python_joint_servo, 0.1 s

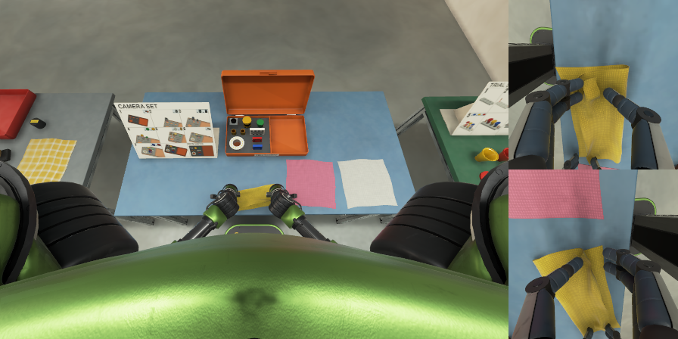R joints -41 -27 104 -31 -50 -126, 284 -98 24, -3 0 -100, -100 -2 3, 28, tips 0 -23 146, 12 22 147, -12 22 147. L joints -40 -28 104 -32 -51 -124, 283 103 24, -3 0 -100, 100 2 -3, 29, tips 0 23 146, 12 -22 147, -12 -23 147. Torso joints 823. Base. Head 0 69. Camera 87 0 953, 36 0 -93, 0 -100 0
right.servo_j([-0.711, -0.478, 1.816, -0.538, -0.869, -2.195])
right.gripper.move(0.028)
right.move_thumb(0.000, -0.023, 0.146)
right.move_index(0.012, 0.022, 0.147)
right.move_middle(-0.012, 0.022, 0.147)
left.servo_j([-0.704, -0.483, 1.821, -0.553, -0.885, -2.163])
left.gripper.move(0.029)
left.move_thumb(0.000, 0.023, 0.146)
left.move_index(0.012, -0.022, 0.147)
left.move_middle(-0.012, -0.023, 0.147)
torso.move(0.823)
base.move(0.000, 0.000, 0.000)
head.move(0.000, 1.199)

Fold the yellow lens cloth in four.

right.servo_j([-0.731, -0.487, 1.818, -0.558, -0.869, -2.165])
right.gripper.move(0.036)
right.move_thumb(0.000, -0.027, 0.146)
right.move_index(0.012, 0.026, 0.147)
right.move_middle(-0.012, 0.026, 0.147)
left.servo_j([-0.723, -0.493, 1.824, -0.573, -0.884, -2.133])
left.gripper.move(0.036)
left.move_thumb(0.000, 0.027, 0.146)
left.move_index(0.012, -0.026, 0.147)
left.move_middle(-0.012, -0.026, 0.147)
head.move(0.000, 1.197)
